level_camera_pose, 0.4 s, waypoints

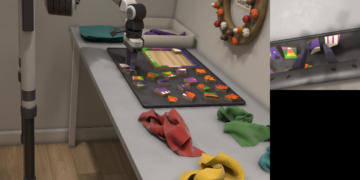R 46 615 1649, 0 100 0, -34 0 94, 48. Base. Camera 663, 4 41 91, 99 -11 0
R511654662500600500466500594048 B500500500

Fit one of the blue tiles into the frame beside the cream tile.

R512659661500600500466500594048
